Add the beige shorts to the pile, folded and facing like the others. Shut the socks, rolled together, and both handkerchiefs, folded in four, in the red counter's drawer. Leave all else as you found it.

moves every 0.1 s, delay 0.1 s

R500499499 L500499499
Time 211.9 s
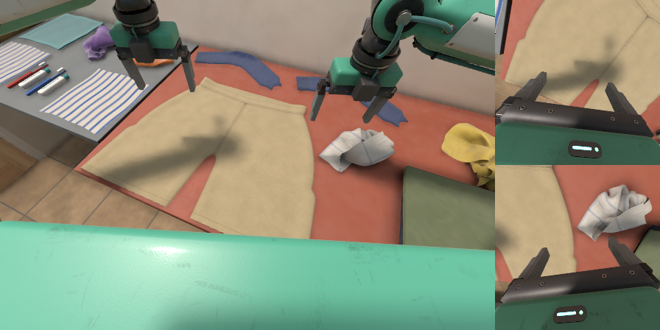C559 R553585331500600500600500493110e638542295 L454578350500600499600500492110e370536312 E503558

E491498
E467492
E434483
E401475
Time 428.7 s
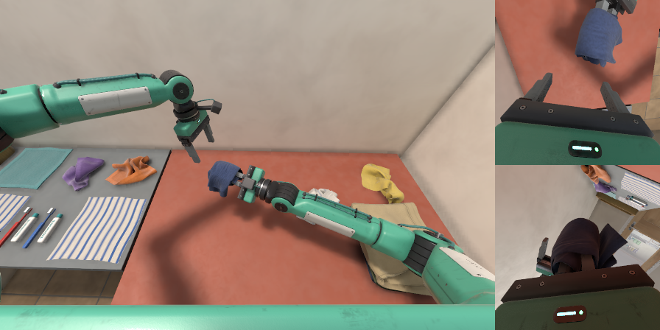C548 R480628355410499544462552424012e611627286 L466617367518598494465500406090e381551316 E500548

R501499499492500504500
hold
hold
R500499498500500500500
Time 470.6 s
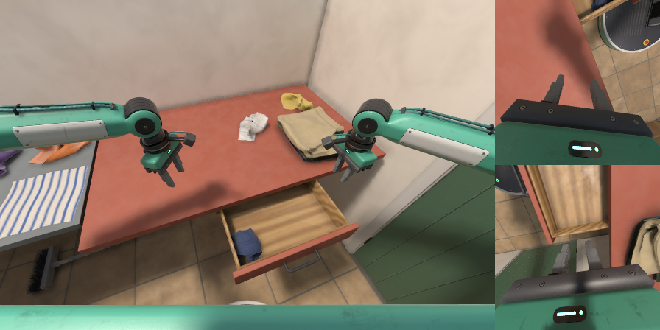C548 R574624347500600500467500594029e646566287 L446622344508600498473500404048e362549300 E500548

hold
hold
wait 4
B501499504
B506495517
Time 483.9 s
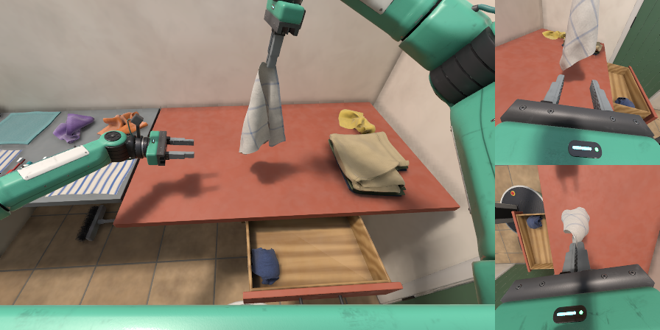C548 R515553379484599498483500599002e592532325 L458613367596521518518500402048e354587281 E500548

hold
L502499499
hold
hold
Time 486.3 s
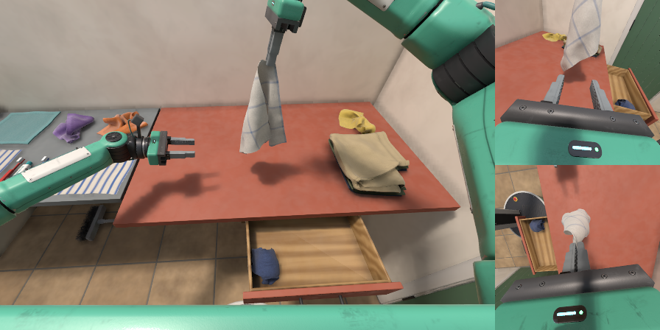C548 R515551378483598497488501599002e592532324 L458613368596520518518500402048e355589281 E500548

hold
hold
hold
hold
hold
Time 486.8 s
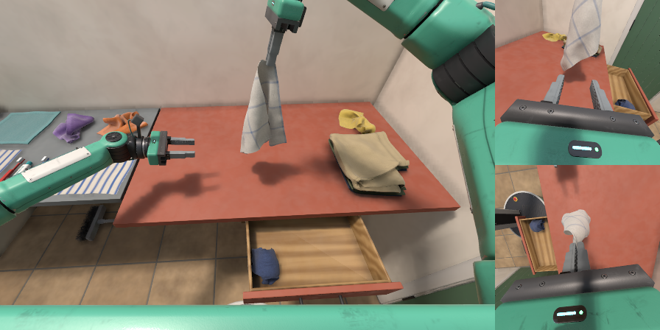C548 R515551378483598497488501599002e592532324 L458613368596520518518500402048e355589281 E500548

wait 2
R502499500501499499500 L502499498501499500500
R502499500502498497500 L503499498501498499500e502507498
R502500501502497496500 L504499498500497499500e503511497
R502500502502496495500 L505499497500497499500e503510498
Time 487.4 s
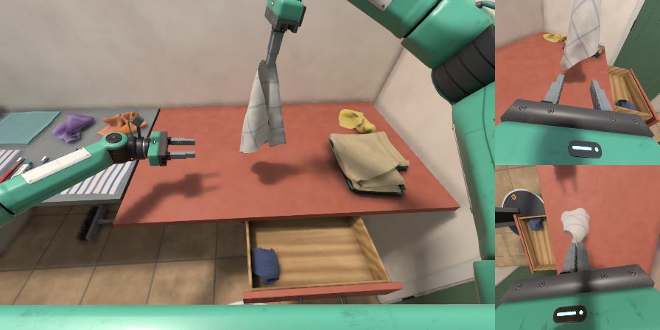C548 R515552379485599498486500599002e591531324 L459613367596519519519500402048e354590280 E500548

R502501503503496494500e491490499 L507499497501496498500e502509496
R502500504504495493500e491483497 L508499497501495498500e502510495
R503500504504494492500e490486498 L508500496501495498500e502511495
R503500504504494492500 L508499496501494498500e502511495
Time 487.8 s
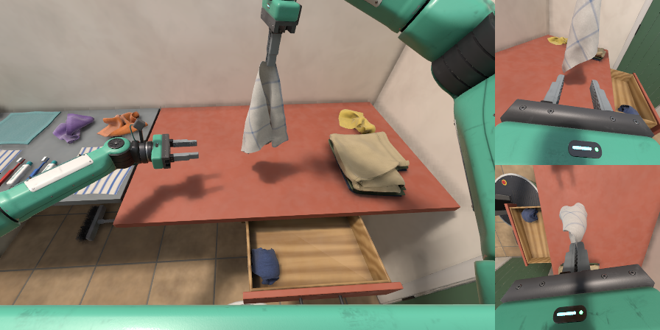C548 R515552380494600501480497598002e589527324 L461614367595517525525500403048e355594278 E500548

R503501504504494492500 L508499497501494498500e502511495
R503501504504494492500e489490499 L508499497501495498500e503510496
R503500504504494492500e489485497 L508499497501495498500e504510496
R503499504504494492500e489488498 L508500497501495498500e504511496
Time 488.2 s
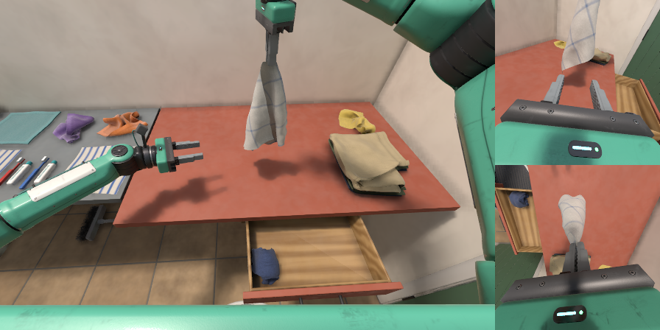C548 R516553383506600507470495595002e585523323 L464613365594513533533501406048e355598275 E500548

R502500504504494492500e488494500 L508500496501495498500e504511496
R502501505504494492500e488496500 L508500497501494498500e504511496
R503500505504494492500 L508499497501494498500e504511496
R503500505503494492500 L508499496501495498500e504510497
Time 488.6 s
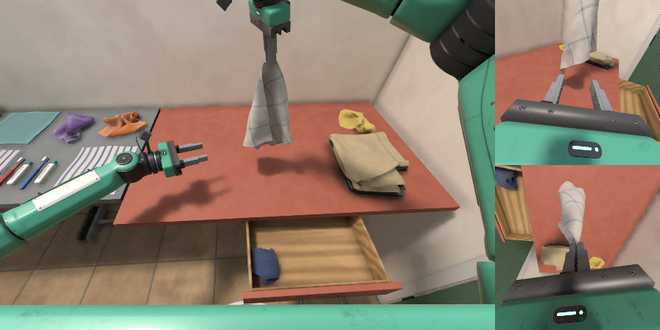C548 R517553385515598513462494592002e581519323 L467614365591511539539501408048e356602273 E500548

R503500504504494492500 L507499496502495498500e504509498
R502500504504494492500 L507499497501495498500e503507498
R502499504504494492500 L508499497501495498500
R502499505504494492500 L508499496501494498500
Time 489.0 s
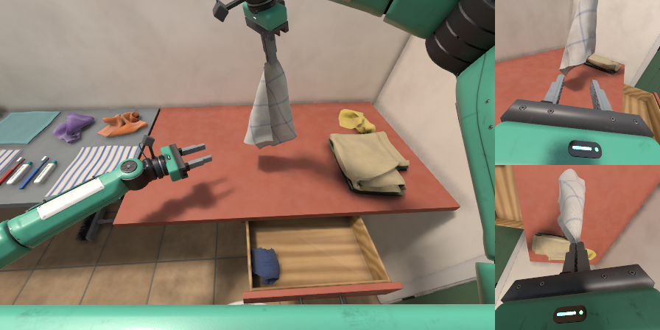C548 R517554388527594520452495588002e578517322 L470614364588507547548501412048e357605271 E500548

R502500505504494492500 L508500497501494498500
R502500505503494492500 L508499497501495498500
R502500505503494492500 L508500496501495498500
R502499504504494493500 L507499496501495499500
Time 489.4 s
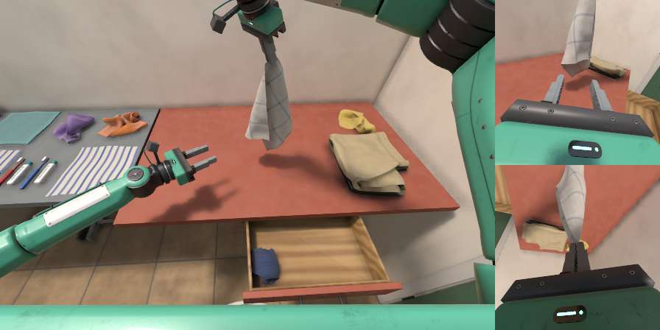C548 R518554391536589528444497583002e575516322 L473614363584503555555500416048e359608270 E500548

R502499503504494493500 L507499497501496499500
R502499503503495494500 L506499498501496499500
R502499502502497496500 L505499498501497499500
R502499501501498497500 L504499498501498499500
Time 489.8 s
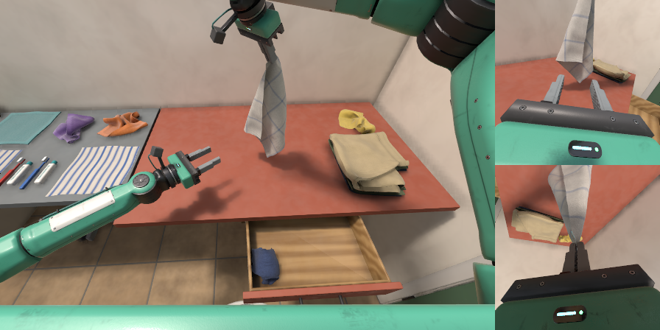C548 R518554393543583535437499578002e573515322 L476614362580501560560500420048e360609270 E500548

R501499500501499499500
R501499499 L501499498
hold
hold
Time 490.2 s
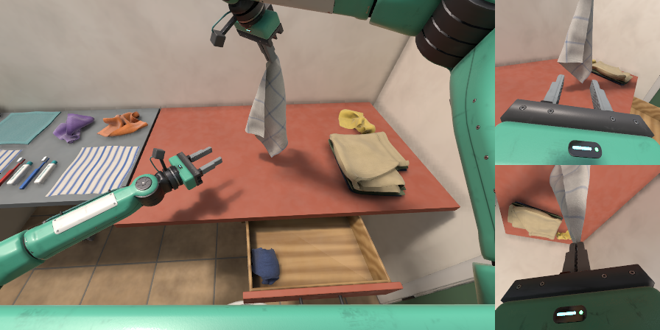C548 R518554394544582537436500576002e573514322 L477614361579500562562500421048e360611270 E500548

hold
hold
hold
hold
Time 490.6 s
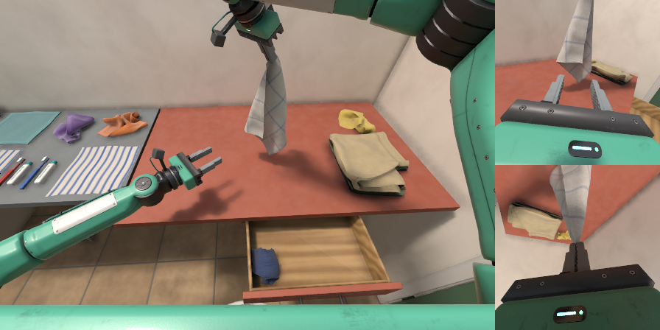C548 R518554394544582537436500577002e573514322 L477614361579500562562500421048e360611270 E500548

hold
hold
hold
hold
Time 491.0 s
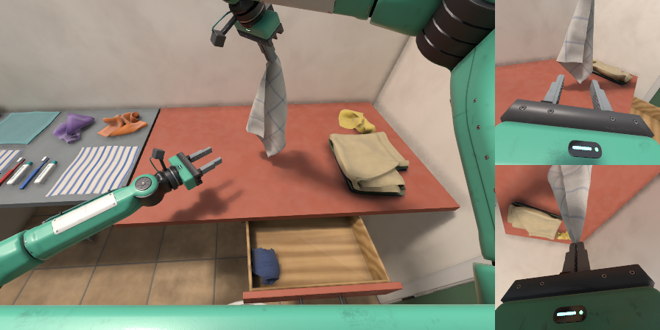C548 R518554394544582537436500577002e573514322 L476614361579500562562500421048e360611270 E500548

hold
hold
hold
hold
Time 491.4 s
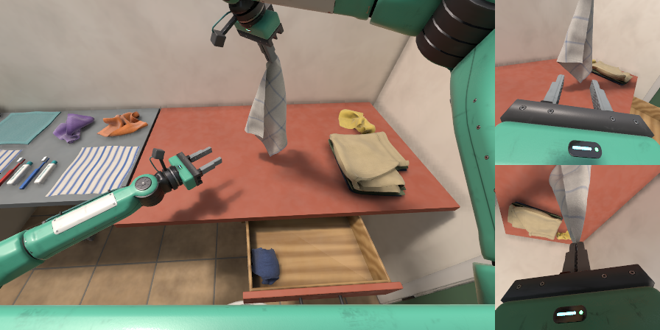C548 R518554394544582537436500577002e573514322 L476614361579500562562500421048e360611270 E500548

hold
hold
hold
hold
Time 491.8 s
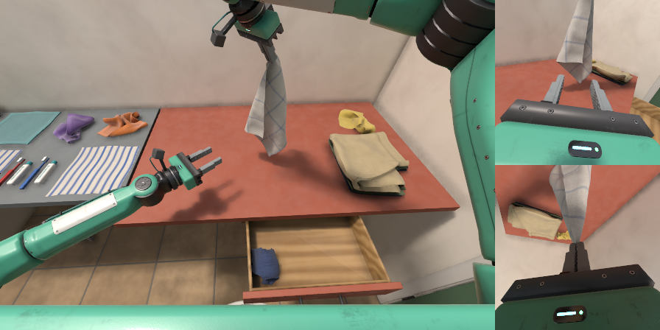C548 R518554394544582537436500577002e573514322 L476614361579500562562500421048e360611270 E500548

hold
hold
hold
hold
hold
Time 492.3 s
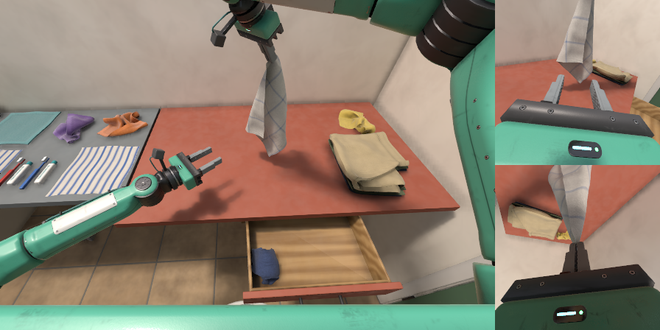C548 R518554394544582537436500577002e573514322 L476614361579500562562500421048e360611270 E500548

hold
hold
hold
R500499499 L502499500500498500500
R499499499500501500500 L503499500500496500500
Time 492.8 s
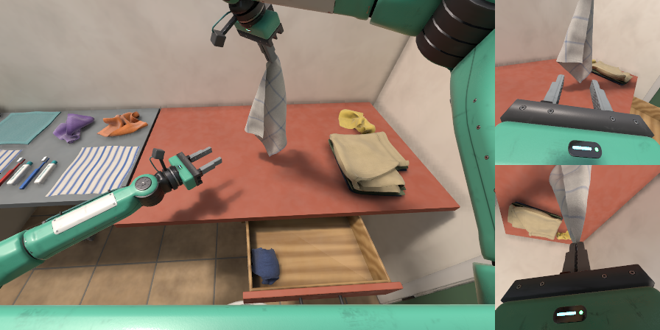C548 R518554394544582537436500577002e573514322 L476614361579500562562500421048e360611270 E500548

R498500499 L505499501500494500500
R497500499500502500500 L506499503500492500500
R496500499500503500500 L508500503500490500500
R494500499500503500500 L509500503500488500500
